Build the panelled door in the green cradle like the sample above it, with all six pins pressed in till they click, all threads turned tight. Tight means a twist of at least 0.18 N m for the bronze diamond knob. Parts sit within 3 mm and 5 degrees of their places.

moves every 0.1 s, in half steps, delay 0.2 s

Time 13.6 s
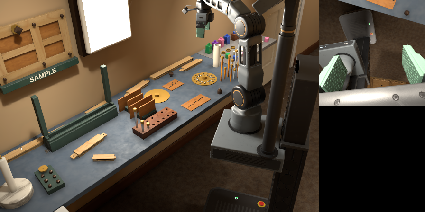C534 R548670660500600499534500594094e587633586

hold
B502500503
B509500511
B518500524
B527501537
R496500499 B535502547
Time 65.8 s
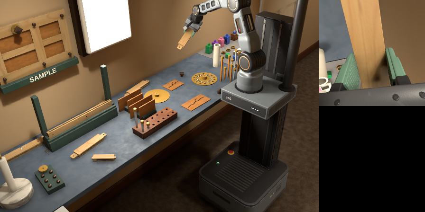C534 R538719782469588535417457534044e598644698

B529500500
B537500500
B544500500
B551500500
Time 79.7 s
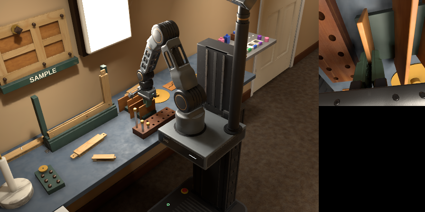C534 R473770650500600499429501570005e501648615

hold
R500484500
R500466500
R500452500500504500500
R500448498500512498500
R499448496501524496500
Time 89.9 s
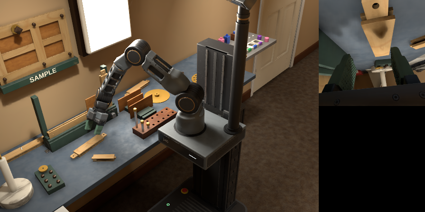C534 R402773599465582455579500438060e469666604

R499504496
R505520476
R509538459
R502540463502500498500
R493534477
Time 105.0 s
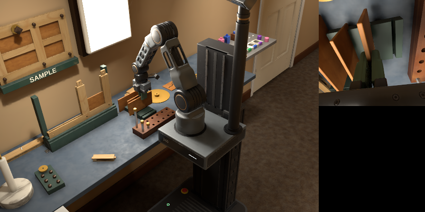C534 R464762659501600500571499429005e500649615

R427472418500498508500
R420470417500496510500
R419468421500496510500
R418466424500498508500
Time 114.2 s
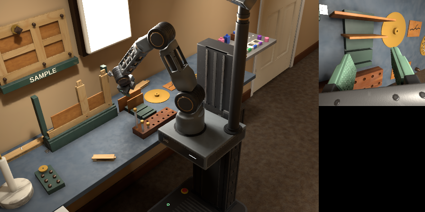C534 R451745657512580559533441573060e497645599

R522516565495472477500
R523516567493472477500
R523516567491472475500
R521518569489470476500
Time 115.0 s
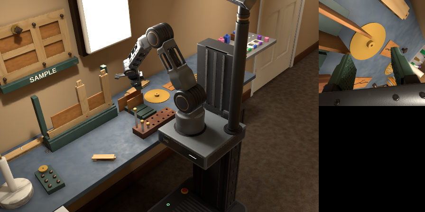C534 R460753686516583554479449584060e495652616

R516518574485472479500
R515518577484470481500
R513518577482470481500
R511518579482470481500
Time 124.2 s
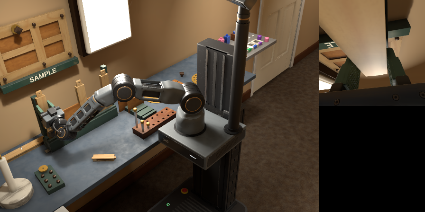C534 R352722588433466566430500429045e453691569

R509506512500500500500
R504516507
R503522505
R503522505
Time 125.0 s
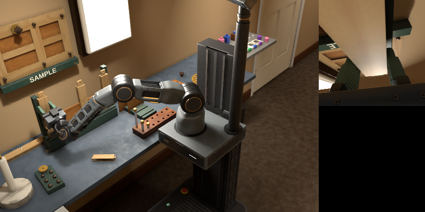C534 R353724589433464565431499428044e453691569

R502516508
R502508508
R503500505
R501494504
R495492497
R488492492
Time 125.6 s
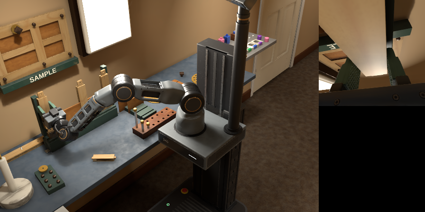C534 R353724589433465565431499428044e453690569

R488494492
R493494497
hold
R498496502
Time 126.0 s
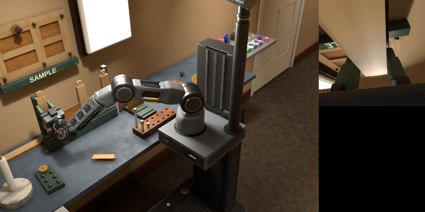C534 R352723588433465566430500429044e453691569

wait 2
R497498503
hold
R497502503
R499506504
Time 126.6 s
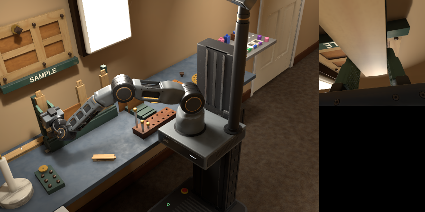C534 R351722588433465566430500429044e453691569

R505508511
R512506516500502498500
R509508514500502498500
R502514508
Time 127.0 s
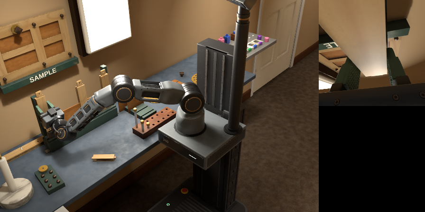C534 R352723589433465565430501429044e453690569

R499520504
R498520502
R498514502
hold
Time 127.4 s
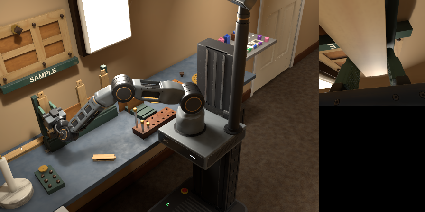C534 R353726590433464565430501429044e453692570

hold
R498510502
R498520502
R498526502
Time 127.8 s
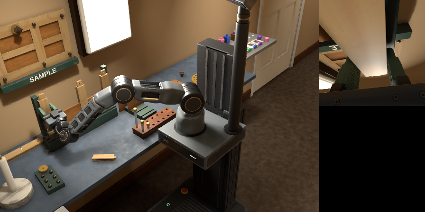C534 R353727590433465566430501429044e452693569

R498522502
R498514502
hold
hold
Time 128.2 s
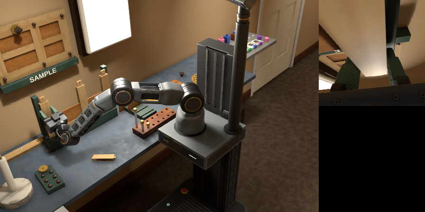C534 R353732590433465566430501429044e452696569

R498502502500500498511
hold
hold
hold
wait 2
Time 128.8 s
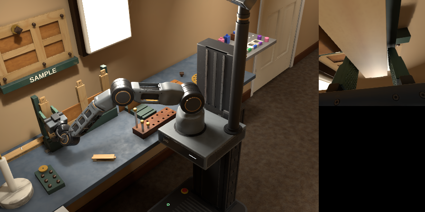C534 R353732590433465566430501429055e452696570

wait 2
R512500487
R525500474498502500500
R536502468493506504500
R540508469487512505500
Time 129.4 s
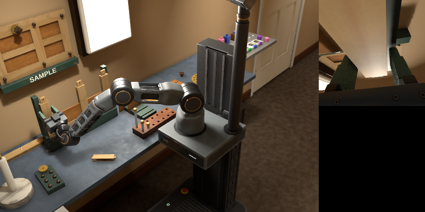C534 R355732589433466566430501429055e452694568

R542516477481520508500
R541520483476526511490
R540524487474528512500
R539524490473526510500
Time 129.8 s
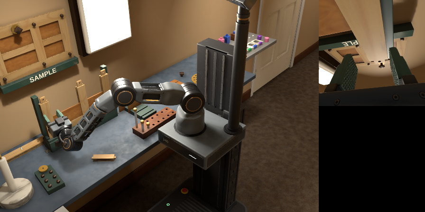C534 R362733583440469574424493435055e454693563

R537524492472526510500
R535522492472528512500
R533522493474528512500
R533522493473528510500
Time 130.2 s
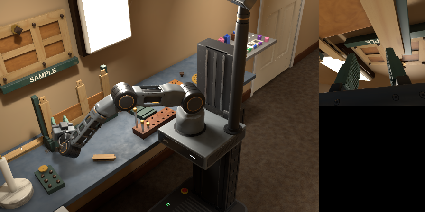C534 R371738581458481589415475454045e455696558

R534520495473528510500
R534520495474526512500
R531520493474526512500
R531518493473526510500
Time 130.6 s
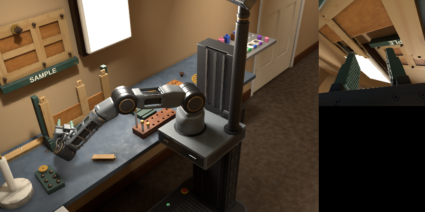C534 R378743579478497598410461479045e455698556

R531518493473526510500
R531518493472528512500
R531518493472528512500
R531518493473528510500
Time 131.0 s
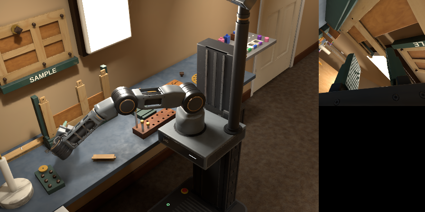C534 R385747578497515599412452504045e455698555

R531518491473526510500
R531518491474526512500
R531516491474528512500
R531516491473528510500
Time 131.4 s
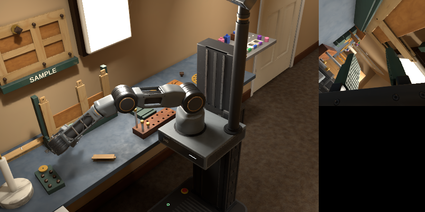C534 R392752576516537592422448534045e455695557

R531516491472526510500
R530514489474526512500
R532516487474528512500
R530518487473528510500
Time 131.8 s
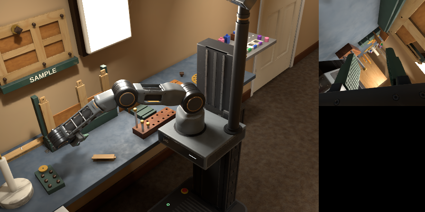C534 R399755574529556578435452559045e456689560

R530514489472526510500
R532514487472526510500
R532514487474528512500
R532516485474528512500
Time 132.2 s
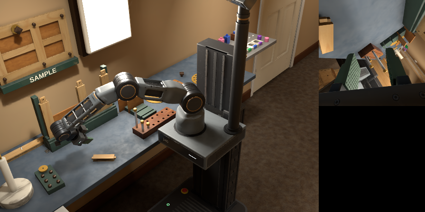C534 R405758571537570561450459577045e458683563

R533516485472526510500
R533514485472526510500
R533516485474526512500
R533518483474526512500
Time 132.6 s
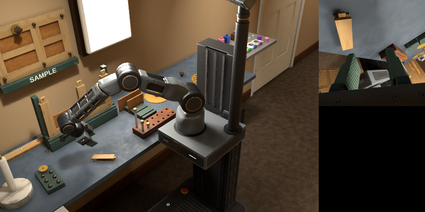C534 R412762568540583538470472591045e461675567

R535520482473526510500
R533522483475524509500
R524522489481520508500
R515518493487514505500
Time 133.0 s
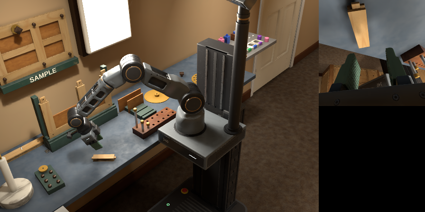C534 R420766564537592510493492599045e467666572

R505512497
R502504500498502500500
hold
hold
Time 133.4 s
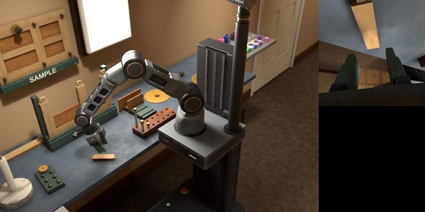C534 R423769563535594500502499600045e467665573

R508526500
R518550500
R520550500
R514536499
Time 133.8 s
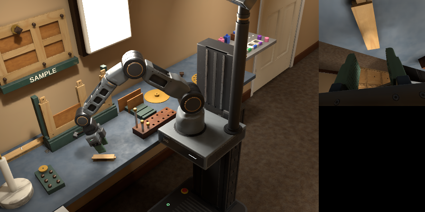C534 R423771563535594500502500600045e467666573

R512532499
R510528500
R506516499
R502506500
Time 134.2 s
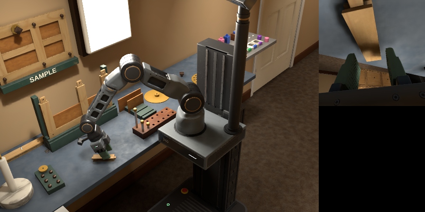C534 R427781562535594500502499600045e464670572

hold
R498500500498500500460
R500498500498500500460
R500498500500500500460
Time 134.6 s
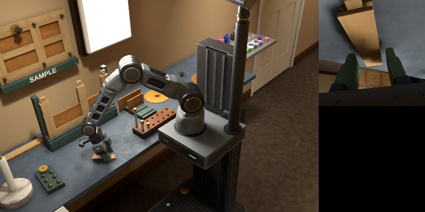C534 R428783562535594500502500600045e463670572

R500500500
R500500500500498500464
hold
R500500500500500500500
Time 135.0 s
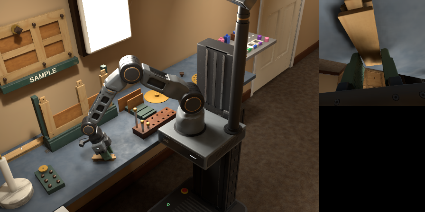C534 R428783562535594499502500600029e463670572

hold
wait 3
R500484500
R500464502500500502500
R502444508507498503500
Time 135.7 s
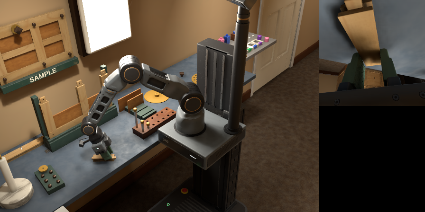C534 R428782562535594499502500600029e464669572

R502434520513494505500
R500430545521488510500
R501434571528484514500
R498442582532484516500
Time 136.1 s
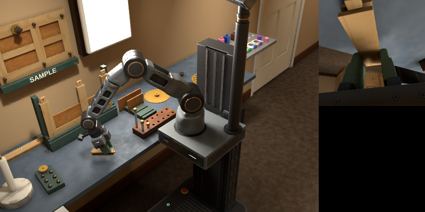C534 R428770566531595507499494600029e471660573

R494448583534484515500
R490452578534484517500
R490456574534484517500
R489456572534482517500
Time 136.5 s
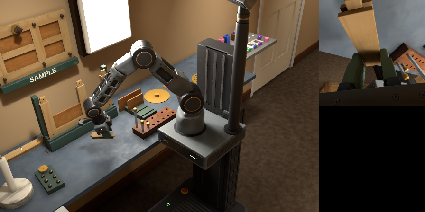C534 R427758582518593531489471595029e480652576

R488456568534482515500
R486454567534484517500
R485454563534484517500
R485452561534484515500
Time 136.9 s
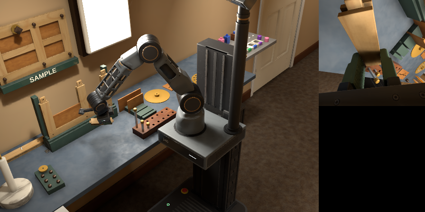C534 R425749597502584554482447583029e486648578

R486452558532482516500
R486450556532482517500
R486448556534484517500
R486448556534484515500
